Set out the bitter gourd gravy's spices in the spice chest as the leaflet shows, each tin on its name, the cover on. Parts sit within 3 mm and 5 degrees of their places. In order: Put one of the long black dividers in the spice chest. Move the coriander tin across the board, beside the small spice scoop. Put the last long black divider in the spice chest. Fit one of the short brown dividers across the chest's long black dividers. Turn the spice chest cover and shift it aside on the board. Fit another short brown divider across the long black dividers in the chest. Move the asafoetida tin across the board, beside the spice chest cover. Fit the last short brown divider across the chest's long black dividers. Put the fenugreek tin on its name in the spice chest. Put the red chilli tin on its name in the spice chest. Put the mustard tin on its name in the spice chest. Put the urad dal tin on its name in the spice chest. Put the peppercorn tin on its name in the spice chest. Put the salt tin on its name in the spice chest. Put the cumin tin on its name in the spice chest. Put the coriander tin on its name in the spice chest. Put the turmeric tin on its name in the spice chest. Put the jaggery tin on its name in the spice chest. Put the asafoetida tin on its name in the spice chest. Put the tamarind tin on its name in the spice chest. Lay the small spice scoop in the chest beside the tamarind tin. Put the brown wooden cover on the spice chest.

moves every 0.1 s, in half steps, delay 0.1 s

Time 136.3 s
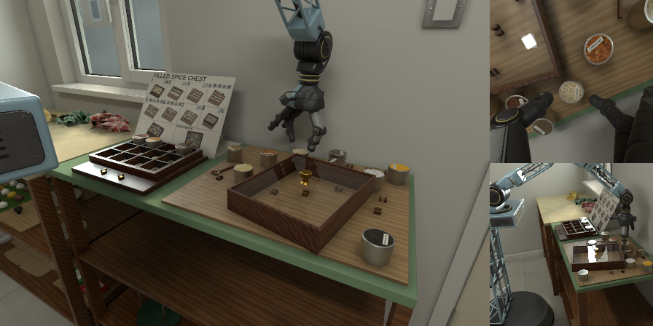C524 R545570463498600503448496586066t500455676i530624657m500544678r470624657e488426394

hold
R499508502498502499500
R499518504
R499530504
R499536502
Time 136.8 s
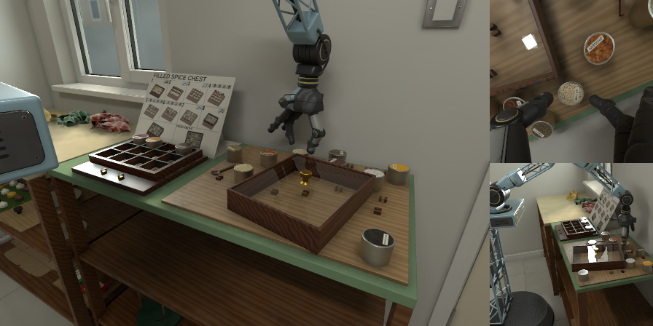C524 R545573464499600503449497586066t500455676i530624657m500544678r470624657e488429396

R498532499
R500520500t500502500m500498500
R500508500t500505500m500495500
Rm500495500
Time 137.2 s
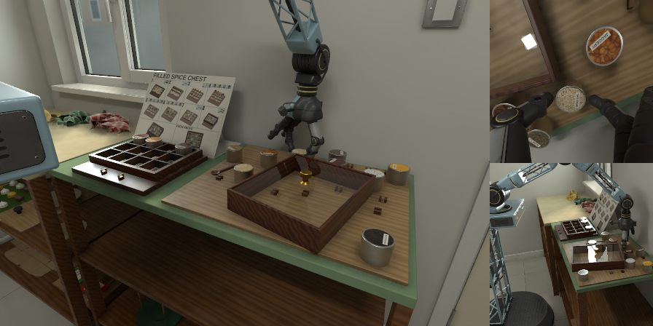C524 R545578464499600503449497586063t500456676i530624657m500542678r470624657e489432397

R498504499t500505500m500495500
Rt500505500m500495500
R500502500t500505500m500495500
Rt500499500m500495500
